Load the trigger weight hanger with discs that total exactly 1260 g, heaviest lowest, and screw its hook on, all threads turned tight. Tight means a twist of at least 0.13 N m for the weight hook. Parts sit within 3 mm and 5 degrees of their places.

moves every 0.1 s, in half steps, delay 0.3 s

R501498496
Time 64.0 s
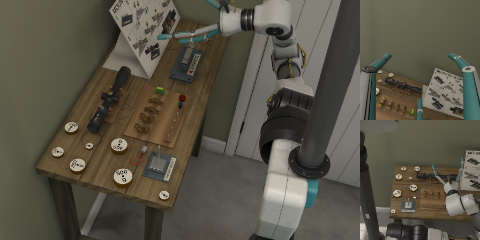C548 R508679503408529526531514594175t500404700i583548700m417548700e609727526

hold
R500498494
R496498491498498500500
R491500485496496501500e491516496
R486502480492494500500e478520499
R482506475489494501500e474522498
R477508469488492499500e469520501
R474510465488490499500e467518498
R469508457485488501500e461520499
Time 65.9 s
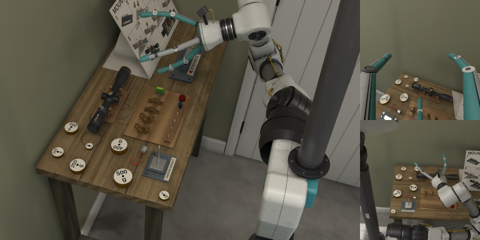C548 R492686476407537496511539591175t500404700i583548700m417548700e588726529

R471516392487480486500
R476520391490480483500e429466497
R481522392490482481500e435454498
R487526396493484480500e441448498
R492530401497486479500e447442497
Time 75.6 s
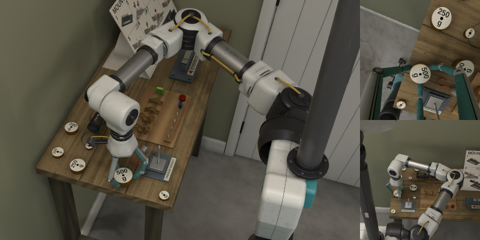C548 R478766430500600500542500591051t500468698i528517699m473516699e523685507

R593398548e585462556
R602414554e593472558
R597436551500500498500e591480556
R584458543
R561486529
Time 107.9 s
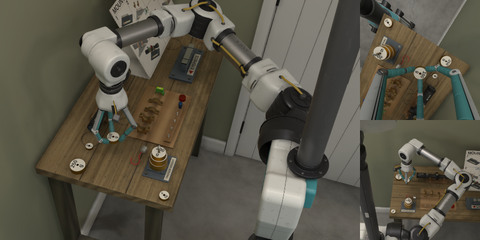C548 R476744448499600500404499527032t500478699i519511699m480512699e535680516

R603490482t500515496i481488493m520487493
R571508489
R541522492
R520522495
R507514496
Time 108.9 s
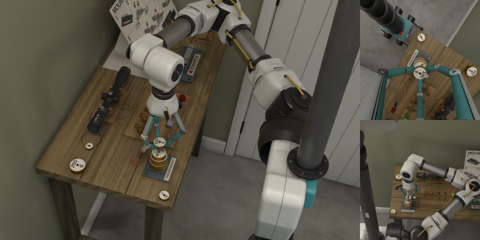C548 R504743445500600500404500527032t500478699i520511699m481512699e546680522

R503514497
R503516497
hold
R500506498
R500500498
Rm519486492
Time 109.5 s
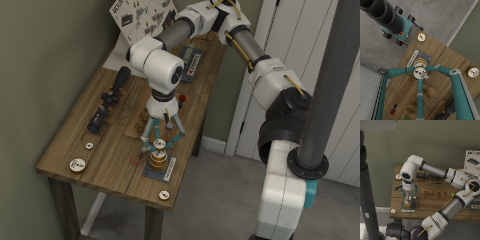C548 R504745444500600500404500527032t500478699i520511699m481512699e545681522

hold
hold
R501512496e507502504
R501528496
R501534496
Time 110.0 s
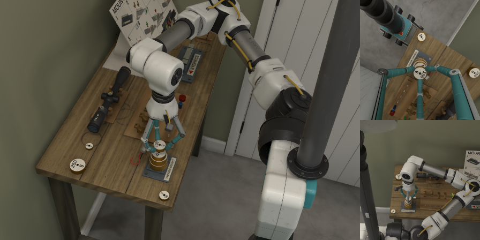C548 R504746445500600500404500527032t500478699i519511699m480511699e545682522

R502530499t500511497i486491495m515490495
R502520499t500504499i495497499m505497499
Rt500499500i501500500m499500500
Rt500499500i501501500m499501500
Rt500498500i502501500m499501500
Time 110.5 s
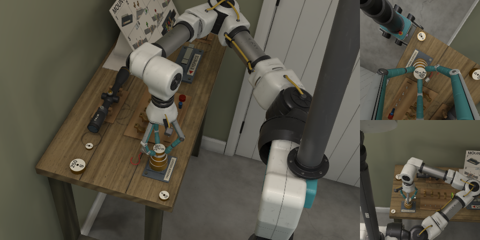C548 R504751445500600500404500527032t500478699i520511699m480511699e545683522

Rt500498500i502501500m498501500
Rt500495500i504502500m496502500
Ri504502500m496502500
Ri503502500
Rt500498500
hold
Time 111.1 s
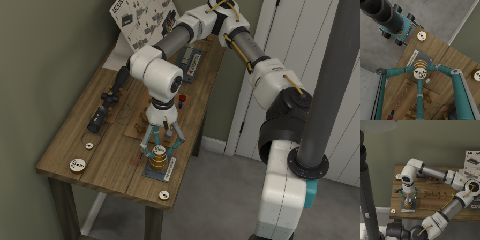C548 R504752445500600500404500527043t500472699i524514699m476514699e546684522

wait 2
R500478498
R501458494t500502500i499500500m501500500
R504444474t500503500i495497499m505497499
R511448449t500501500i499500500m501500500
R516474418t500504500i495497499m506497499e442472461
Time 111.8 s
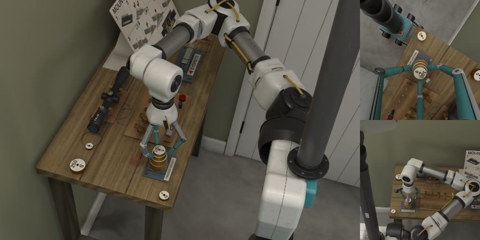C548 R504750445500600500404500527047t500470699i526515699m474515699e546683522

R520504394t500499501i502501501m498501501e421478445
R524536385
R527562383
R524588403m510488501
R517598432m506489501
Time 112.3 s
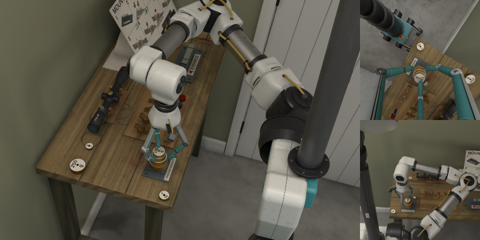C548 R506744431499600502404498528053t500472700i524514699m466525699e533676513

R509572463m501498500
R509554482m499501500
R504532493
hold
Rm498504500
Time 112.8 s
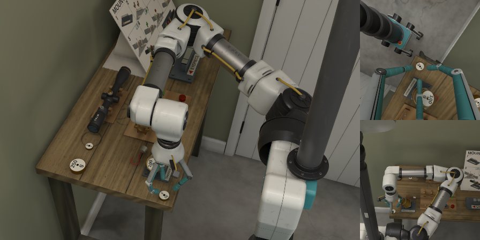C548 R509760417500600501404500527044t500471700i525514700m476513700e521683504

Rm498504500
Rm497505501
Rm497505501
R499504498m497505501
R499520498m497505500
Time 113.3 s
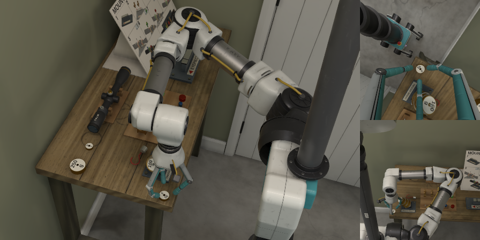C548 R510762417500600500404500528043t500471700i525514700m476512699e521684504

R499536498t500504500i497498500m502501500e502518507
R500546500t500509500i493496500m508497500e501522502
R500544500t500503499i498499499m503500499
R500530498t500508498i490494498m509496498
Rt500514496i483490495m516491495
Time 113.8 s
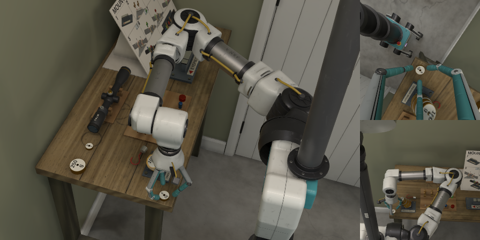C548 R509766417500600500404500528038t500475700i522513700m477512699e520686504

Rt500518495i478487493m521487493
Rt500511497i487492495m512493496
Rt500511497i485490495m514492496
Rt500513496i484490494m515491495
Rt500514496i482488493m517490494
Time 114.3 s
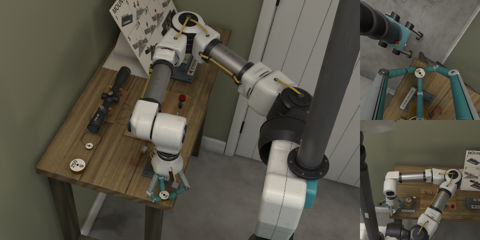C548 R509770417500600500404500527025t500481698i516510699m484510698e520688504

Rt500515495m518490493
R500496498
R500478498
R500454500
R500422510
R496398524
R492388549
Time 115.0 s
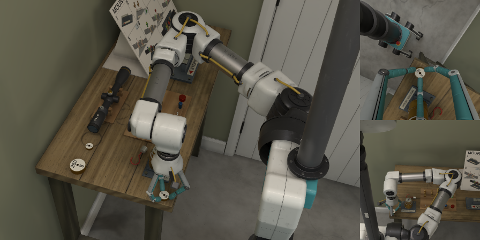C548 R509770417500600500404500527025t500481698i516510699m484510698e520688504

R486388573e582456559
R483400593t500514496i482487493e595472567
R481416602e599484566
R482438599e591496558
R485458587e581502549
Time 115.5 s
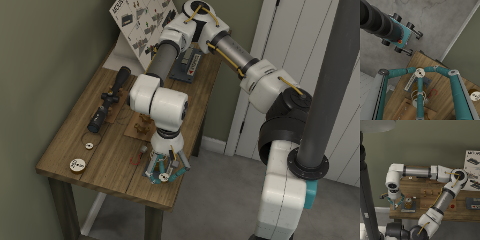C548 R507750426500600500404500528025t500481698i516510699m484510698e532678513

R489488561
R493510535
R499516514
hold
hold
